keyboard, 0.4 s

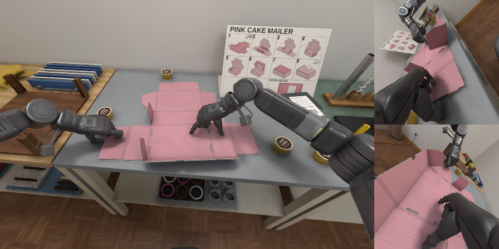R 77 492 400, -1 100 2, -100 -1 5, 71, tips 15 -13 123, 15 104 124, 7 43 75, -10 40 66, -22 39 60. L -283 504 372, 4 97 22, -97 9 -21, 26, tips 16 -18 107, 16 -76 108, 6 -44 74, -9 -40 66, -21 -39 59. Base. Head -3 39. Camera 1264, 1 74 67, 100 -1 0

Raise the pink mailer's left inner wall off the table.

R> x15 L> d12 r1 w1 x1
